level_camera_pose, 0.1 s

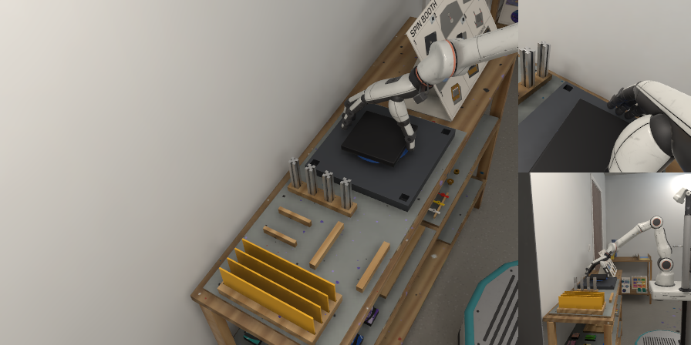R 157 1080 1065, -15 98 -16, -83 -4 55, 136, tips 22 -28 169, 30 158 171, 5 159 172, -18 160 168, -39 153 142. Base. Camera 1159, -11 74 67, 99 15 0
R539770516485598484417496555136t500500500i500500500m500500500r500500500l500500500 B500500500

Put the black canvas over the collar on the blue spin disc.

R538770517485598484417496555136t500503500i501500499l499503498
